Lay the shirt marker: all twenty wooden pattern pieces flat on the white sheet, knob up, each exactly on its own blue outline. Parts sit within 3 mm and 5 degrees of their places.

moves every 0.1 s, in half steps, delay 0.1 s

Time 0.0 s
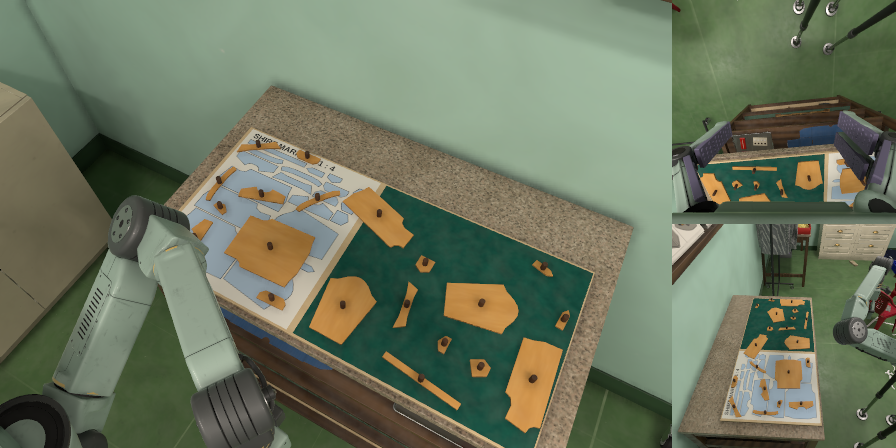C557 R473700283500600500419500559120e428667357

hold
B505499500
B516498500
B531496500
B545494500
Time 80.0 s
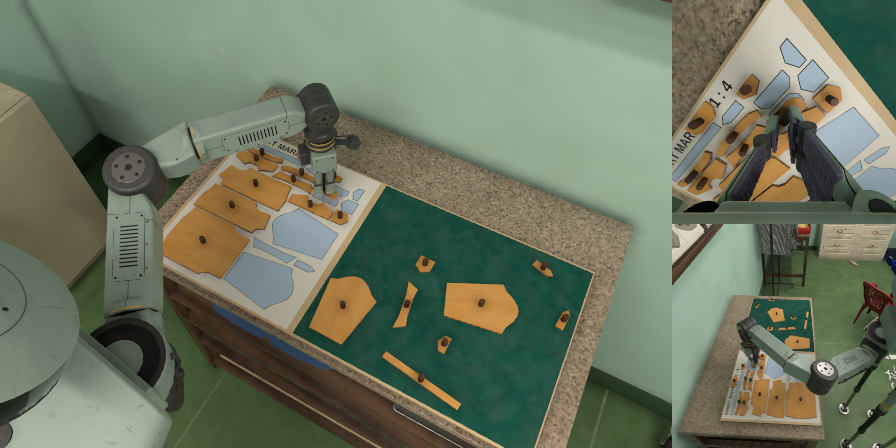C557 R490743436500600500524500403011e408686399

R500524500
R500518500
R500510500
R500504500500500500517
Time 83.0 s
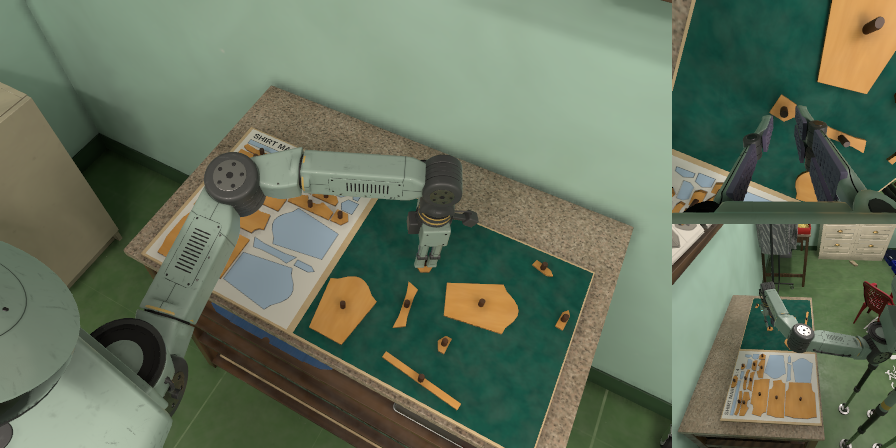C557 R545741390500600500503500400028e455685393

hold
hold
R498510501
R498520501
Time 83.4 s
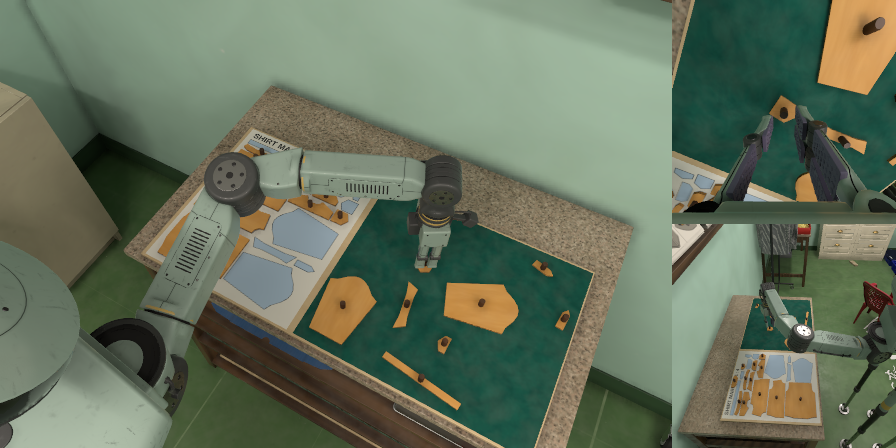C557 R545742390500600500503500400028e454685393

R500524500
R500524500
R500518500
R500510500500500500472
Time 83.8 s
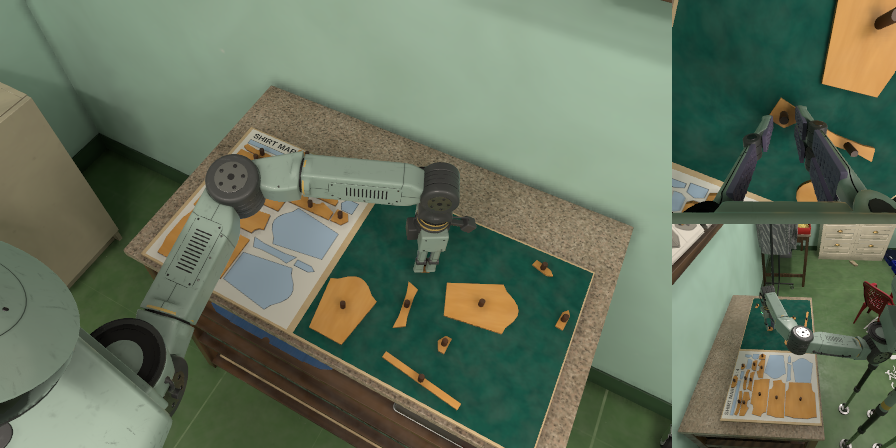C557 R545747390500600500503500400028e454687393

R500504500
hold
hold
hold
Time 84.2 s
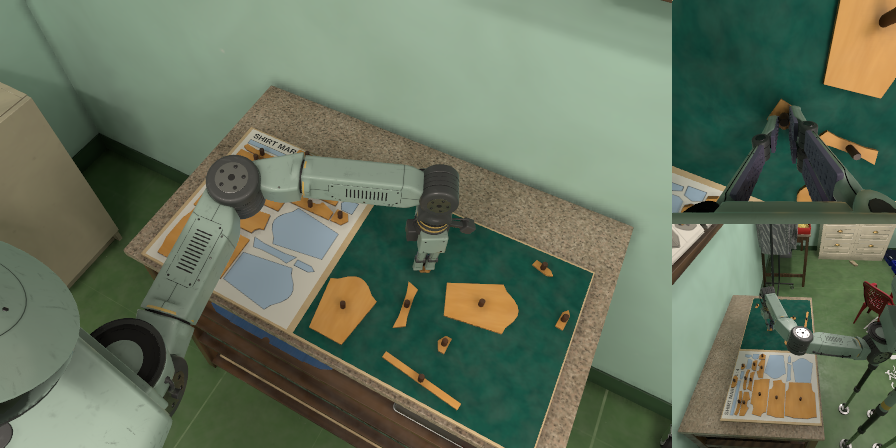C557 R545748390500600500503500400012e454688394

hold
R500498500
R500490500
R500480500
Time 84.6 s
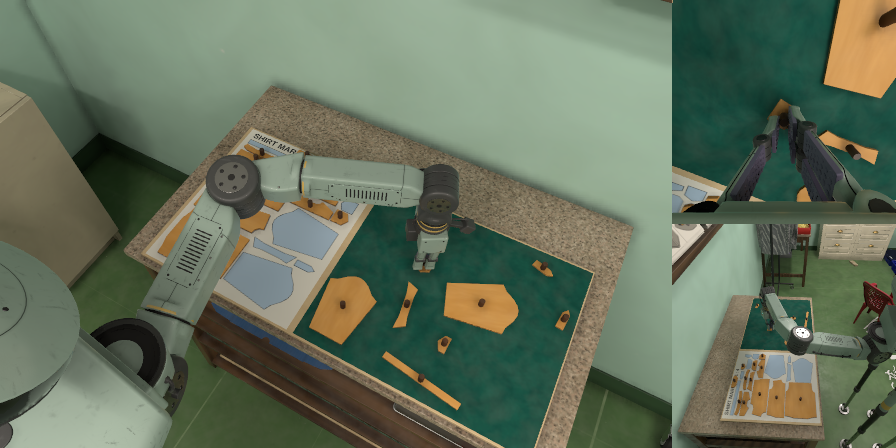C557 R545747390500600500503500400011e454688394

R498468501500502500500
R496460504501504502500
R486458516500516500500
R471464530500534500500
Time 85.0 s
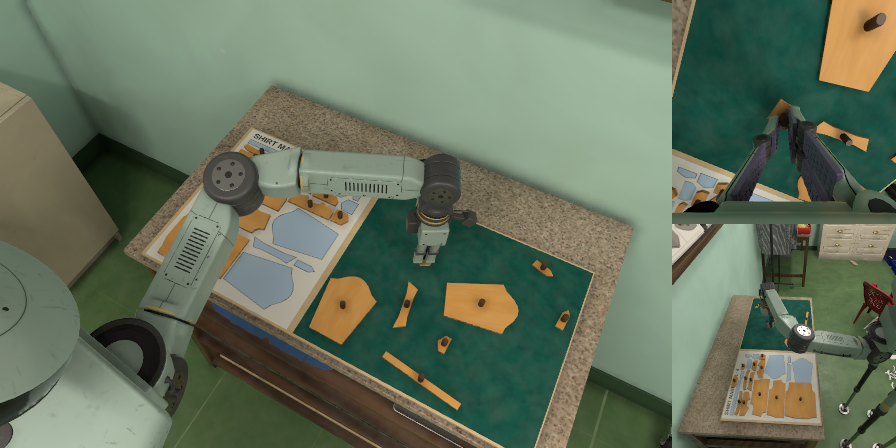C557 R544740391500600500500500400011e454685393

R448476553500556500500
R429490569500574500500
R420498581500586500500
R419500583501590502500
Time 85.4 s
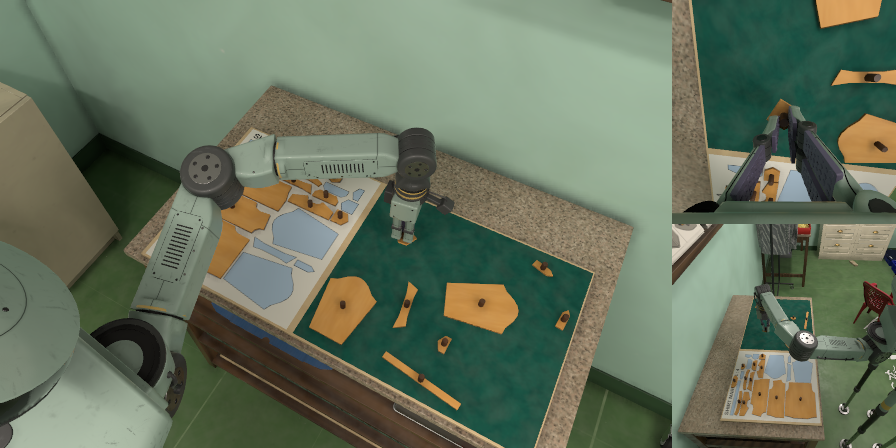C557 R532736403501600500455500410011e444684396

R420500581501588502500
R421502580501588502500
R424508576501584502500
R432512570500576500500
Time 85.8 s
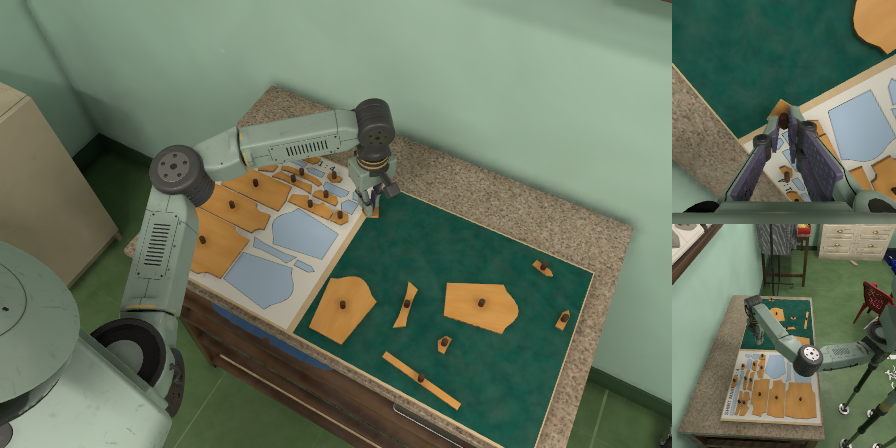C557 R514736421500600500410500457011e429688400

R452514551500554500500
R469514531501534502500
R485512514501518502500
R496508504
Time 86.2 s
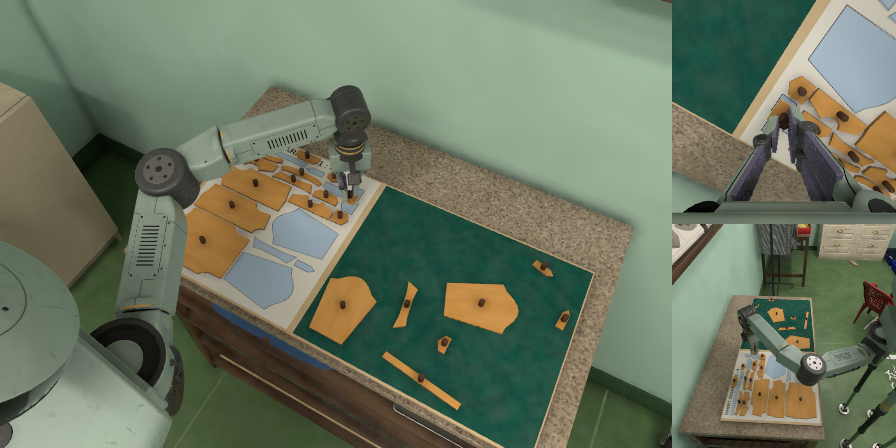C557 R505739431500600500400500492011e421691401

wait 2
R502500499
hold
R500502500
R500510500
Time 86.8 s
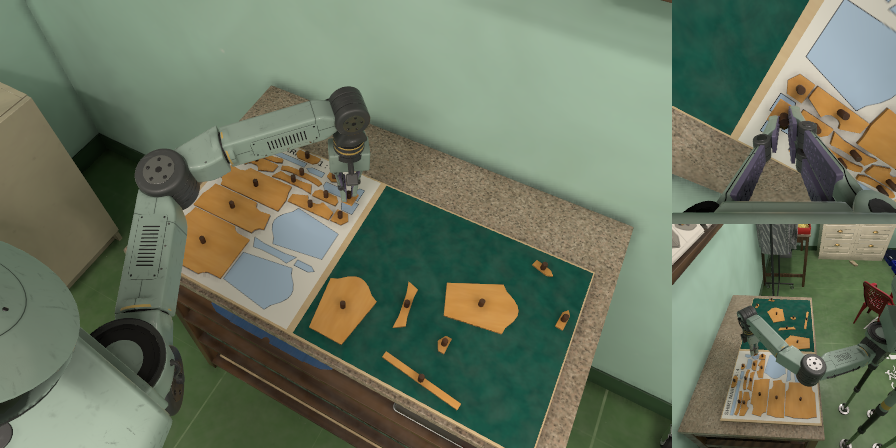C557 R505740431500600500400500493011e421691401

R500520500
R500528500
R499530498500498500500
R499526498
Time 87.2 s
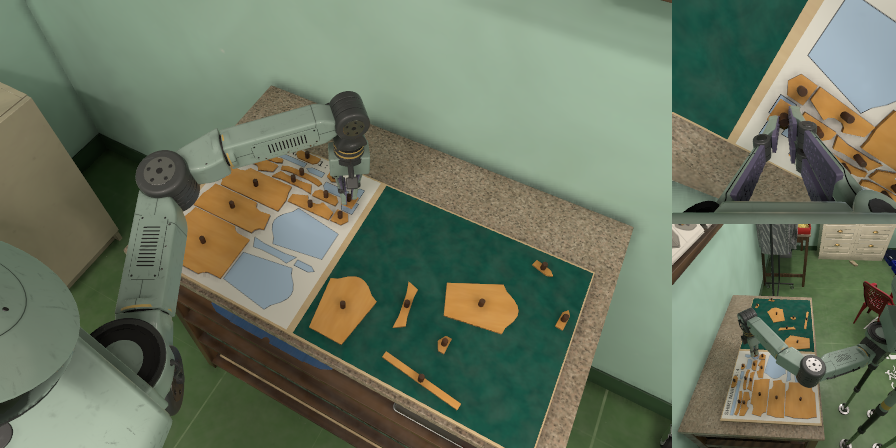C557 R505743431500600500400500493011e420693401

R500518500
R500510500
R500504500500500500517
hold
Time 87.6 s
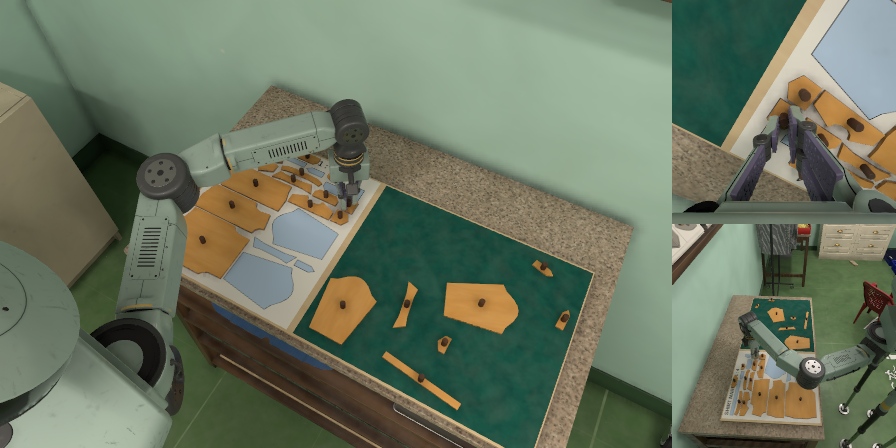C557 R505748431500600500400500492011e420695401

hold
hold
hold
hold
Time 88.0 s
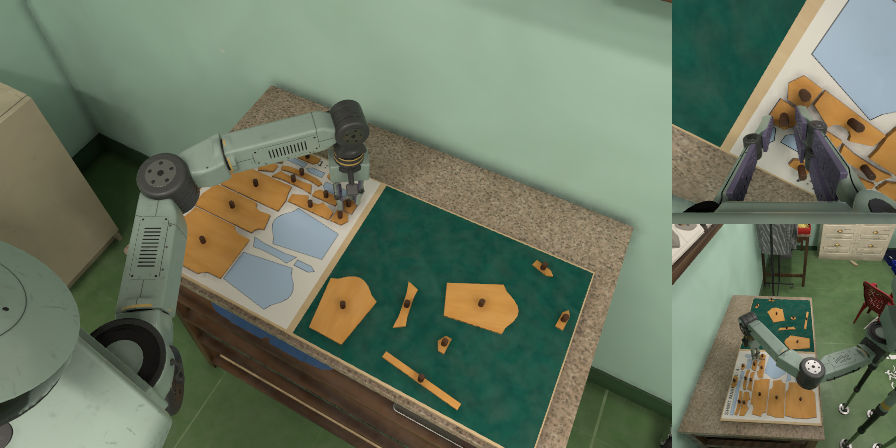C557 R505748431500600500400500492028e420695401

R500498500
R500492500
R502484499
R504472498
R509466491500498500500
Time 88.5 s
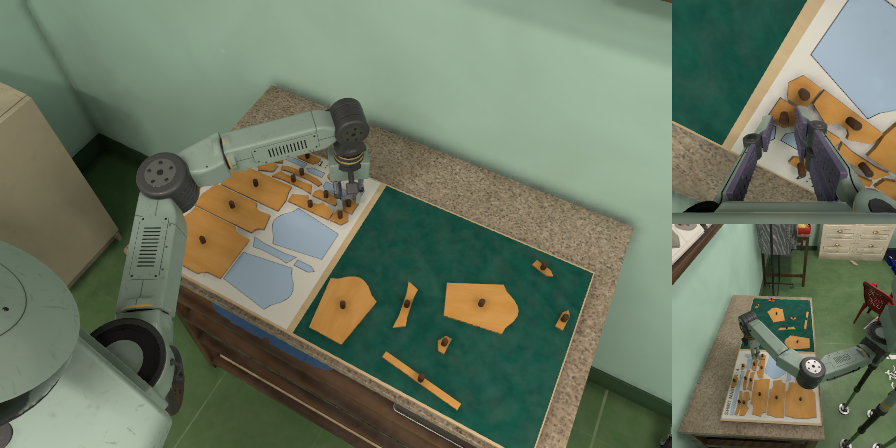C557 R505746431500600500400500492028e420695401

R527466473500492500500
R548470453500486500500
R571480431500480500500e552494496
R587490416500474500500
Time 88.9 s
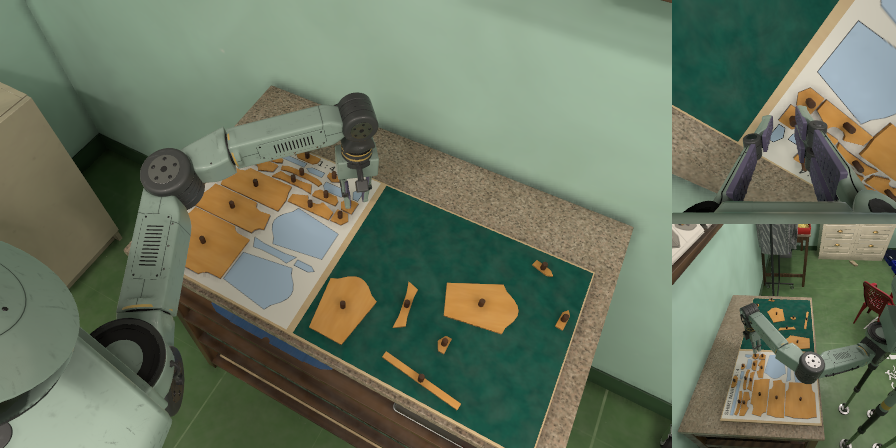C557 R511739425500600500401500486028e425691400

R594498410500472500500
R596500407500472500500
R593500409500472500500
R596500407499472498500
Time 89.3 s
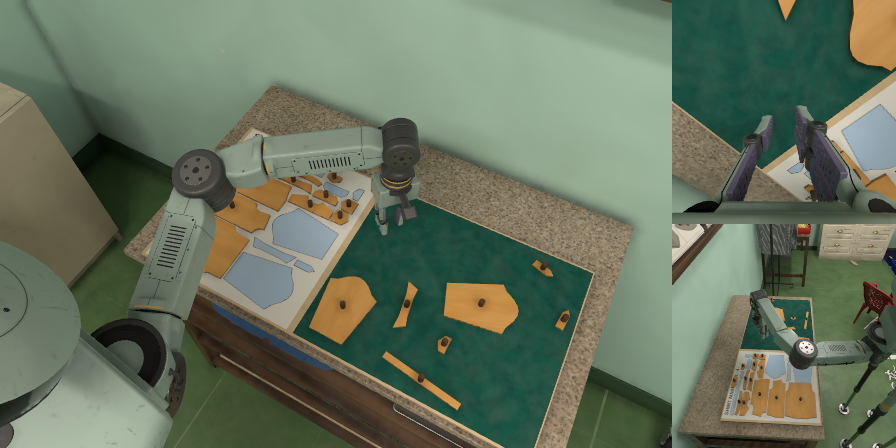C557 R530738406500600500406500467028e441689398

R596500407499472498500
R593502409500472500500
R594504406500472500500
R592506411499472498500
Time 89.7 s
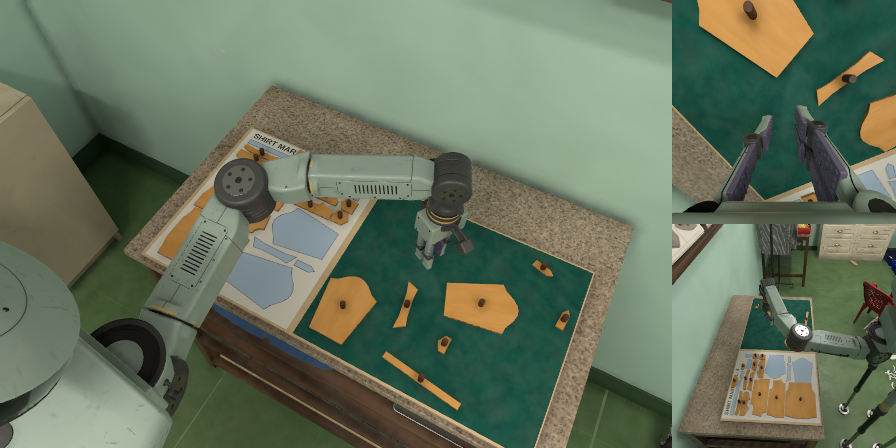C557 R550738386499600500415499447028e461688390

R583508420501474497500
R571508431501478497500
R546508454501486497500
R523506479500494500500
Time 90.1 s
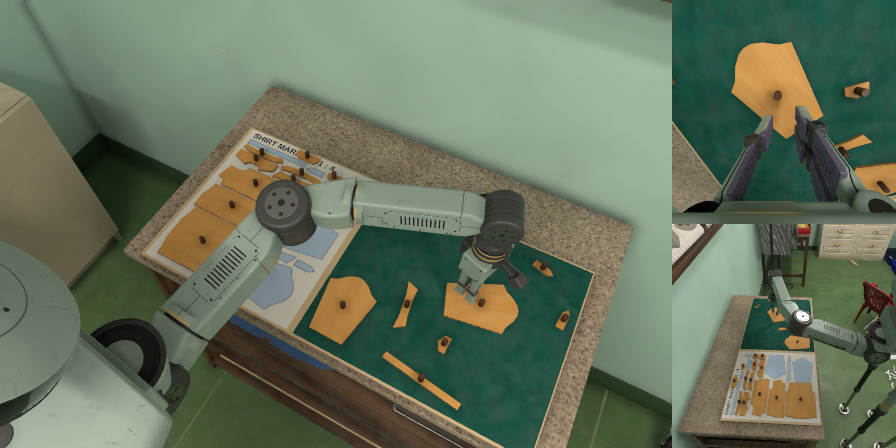C557 R568739367500600500427500432028e479689378

R508502494
hold
hold
hold
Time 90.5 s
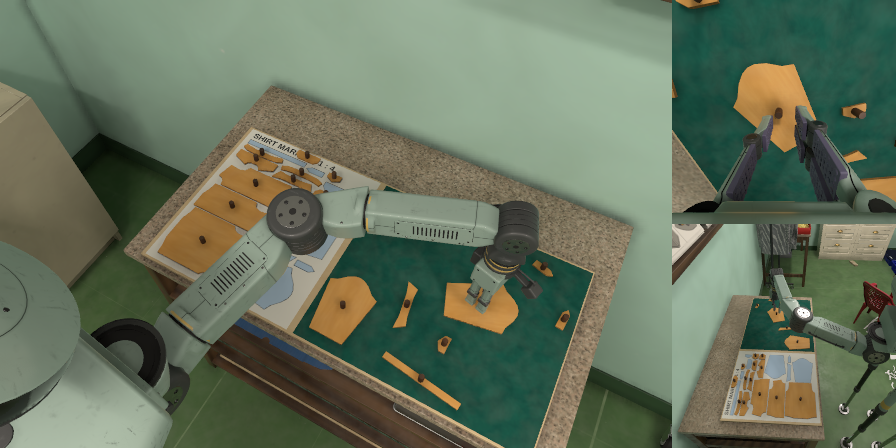C557 R571740365499600500429500430028e482689375

hold
B502496500
B505489500
B509480500
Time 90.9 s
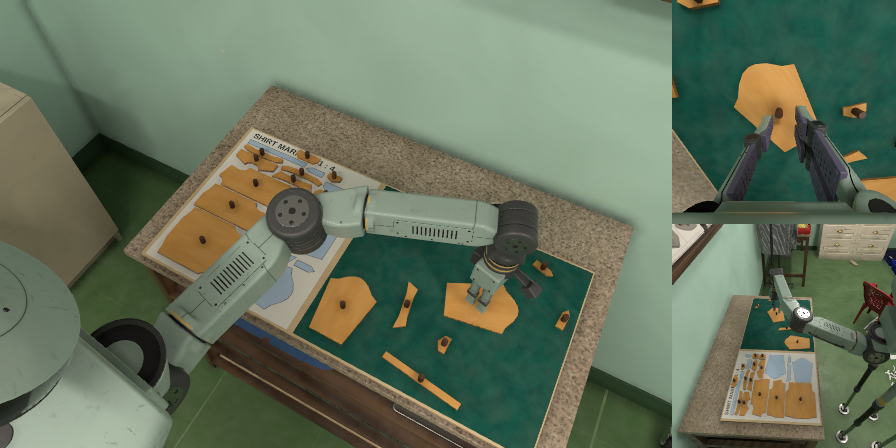C557 R571740365500600500429500430028e483689376

R504504498500500500500 B513473500
R502502499 B516467500
B518464500
B519462500
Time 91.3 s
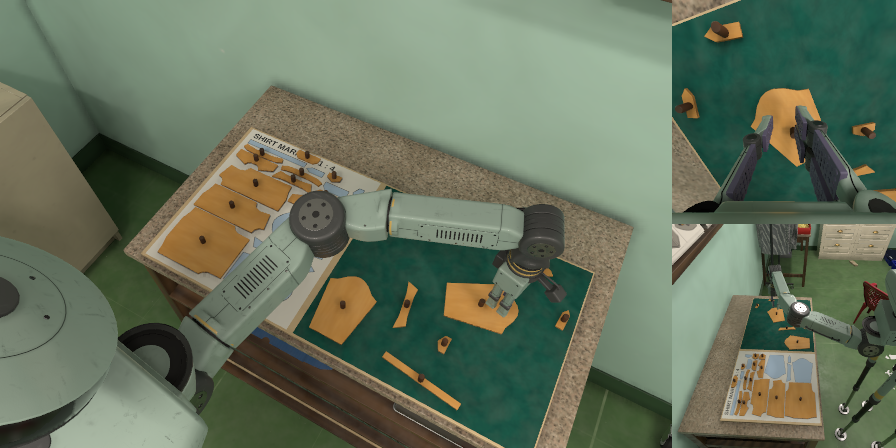C557 R583740362500600500429500430028e494689374

B519462500
B518464500
B516467500
B514472499
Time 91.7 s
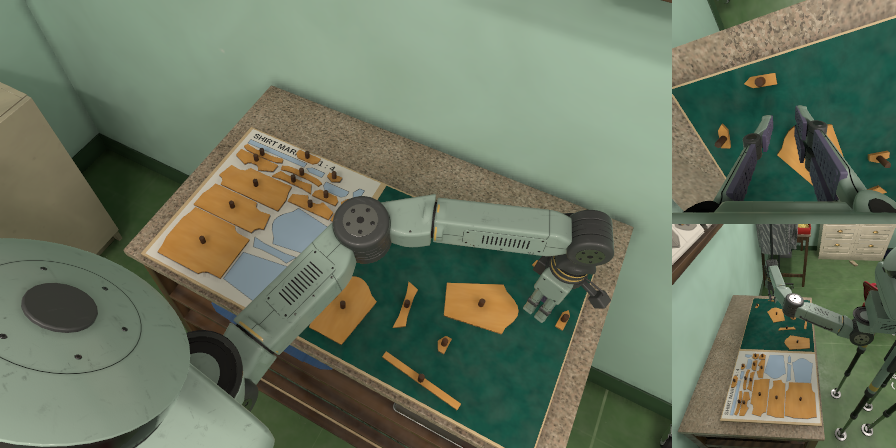C557 R602740359500600500429500430028e512689371

B511479499
B507486500
hold
hold
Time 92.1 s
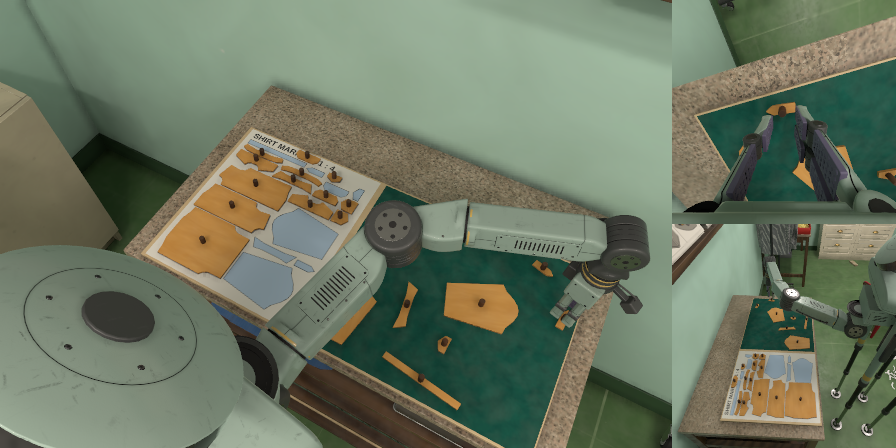C557 R613740357500600500429500430028e523689369

hold
hold
hold
hold
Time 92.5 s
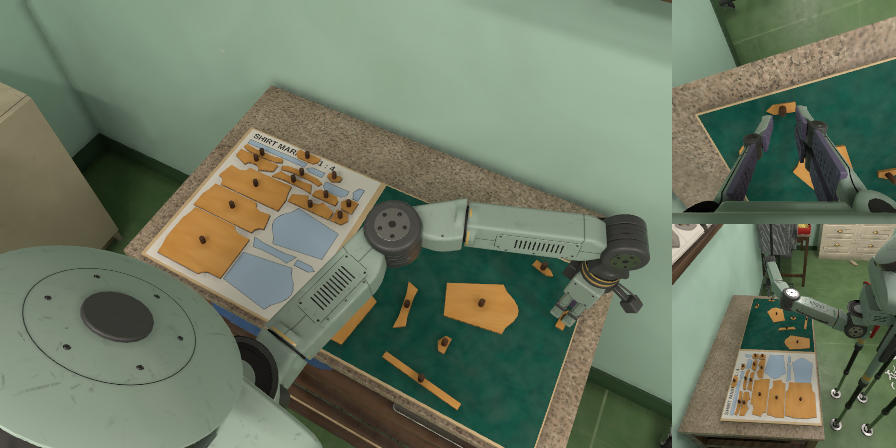C557 R612740357500600500429500430028e523689369

hold
R501512502
R502524504
R500532504
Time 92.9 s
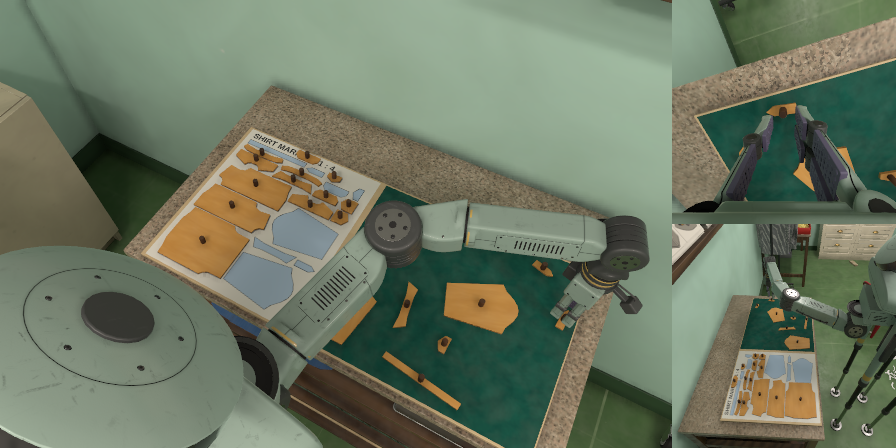C557 R613742357500600500429500430028e523689369

R499530503
R500522500
R501512497500500500472
hold
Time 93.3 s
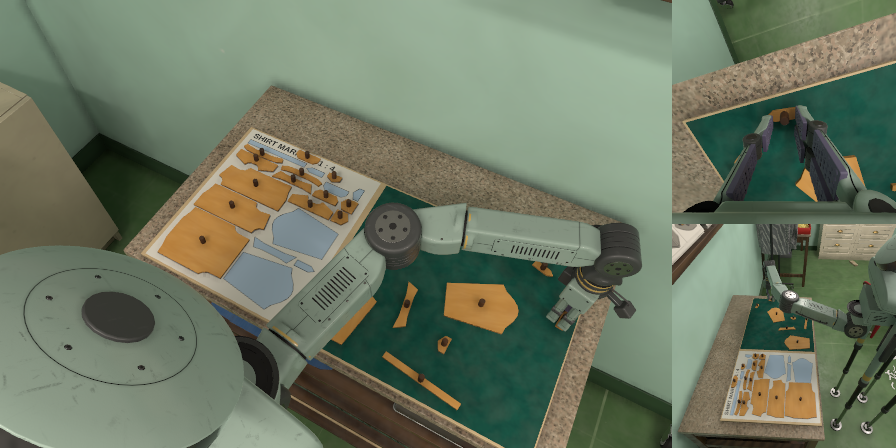C557 R613747358500600500429500430028e523692370

R500500500
hold
hold
hold
